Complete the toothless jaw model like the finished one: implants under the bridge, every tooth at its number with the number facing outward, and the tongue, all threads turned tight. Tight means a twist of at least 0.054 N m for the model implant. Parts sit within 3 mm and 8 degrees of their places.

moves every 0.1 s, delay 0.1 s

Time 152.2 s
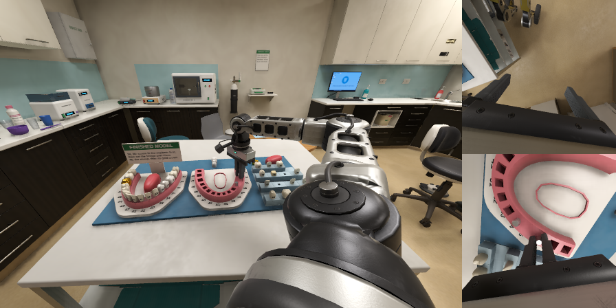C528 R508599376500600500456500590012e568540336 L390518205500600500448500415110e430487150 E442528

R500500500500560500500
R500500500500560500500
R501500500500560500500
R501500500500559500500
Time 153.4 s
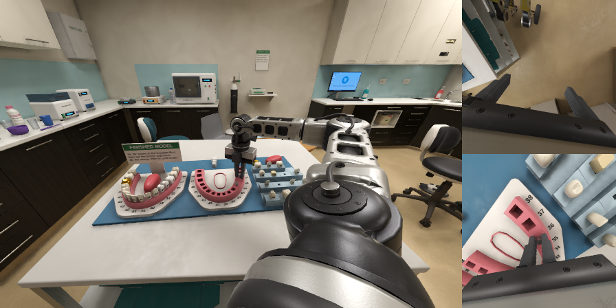C528 R509600376500600500585500447012e569540336 L390519205500600500448500415110e430487150 E442528

R500500500500560500500
R500500500500560500500
R500500500500546500500
R500500500500522500500
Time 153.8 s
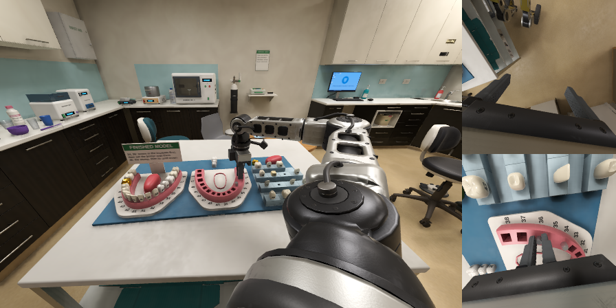C528 R509600376500600500514500401012e569540336 L390519205500600500448500415110e430487150 E442528

R500500500500506500500
hold
hold
R500500500500500500508
hold
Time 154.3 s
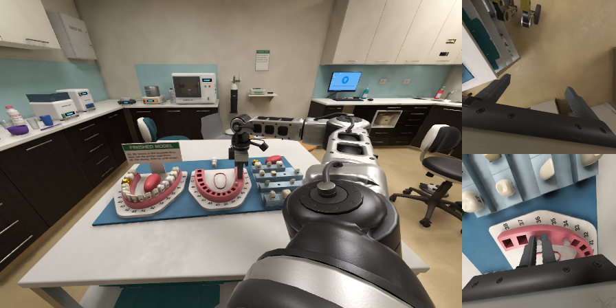C528 R509600376500600500502500400012e569540336 L390519205500600500448500415110e430487150 E442528

hold
hold
R500500500500486500500
R500500500500463500500
